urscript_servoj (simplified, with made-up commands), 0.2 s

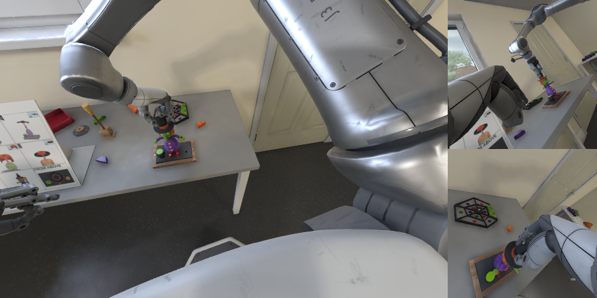R joints 126 15 -117 81 -71 82 -46, 565 53 182, -1 -1 -100, 52 -85 0, 20, tips 15 31 134, 27 65 136, 6 68 135, -11 44 64. L joints -36 110 -8 114 -130 -55 -150, 402 354 142, 47 -62 -62, -43 45 -78, 0, tips 23 -48 87, 19 -52 134, 7 -47 80, -11 -44 71. Torso joints 621. Base. Camera 125 -19 552, 57 -19 -80, -31 -95 0
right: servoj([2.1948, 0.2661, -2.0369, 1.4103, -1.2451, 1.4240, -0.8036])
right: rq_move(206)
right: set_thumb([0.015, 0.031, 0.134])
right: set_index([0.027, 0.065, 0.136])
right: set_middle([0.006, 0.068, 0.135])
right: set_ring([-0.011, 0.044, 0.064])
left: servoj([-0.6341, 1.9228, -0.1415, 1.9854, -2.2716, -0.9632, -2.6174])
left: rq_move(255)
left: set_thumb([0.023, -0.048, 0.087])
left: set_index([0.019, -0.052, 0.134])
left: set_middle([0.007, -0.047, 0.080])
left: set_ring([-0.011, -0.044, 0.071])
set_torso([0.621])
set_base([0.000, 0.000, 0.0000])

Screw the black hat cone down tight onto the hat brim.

right: servoj([2.1735, 0.2317, -2.0661, 1.3120, -1.1275, 1.5085, -0.6863])
right: rq_move(243)
right: set_thumb([0.018, 0.057, 0.125])
right: set_index([0.023, 0.052, 0.131])
right: set_middle([0.006, 0.055, 0.129])
right: set_ring([-0.011, 0.045, 0.061])
left: servoj([-0.6314, 1.9158, -0.1391, 1.9853, -2.2789, -0.9571, -2.6121])
left: set_index([0.018, -0.052, 0.134])
left: set_middle([0.007, -0.047, 0.081])
set_base([0.000, 0.000, -0.0003])
